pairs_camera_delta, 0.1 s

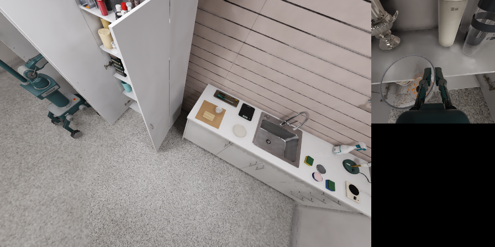R -1467 -772 1946, 43 -45 78, 84 52 -15, 7. Base. Camera 1721, 12 -44 -89

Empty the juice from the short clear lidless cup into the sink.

position x=-19 y=+17 z=-40 rotation rx=+0.3 ry=+0.4 rz=+0.3 grip=-7 | base forward=+0 left=+0 turn_left=+0.0
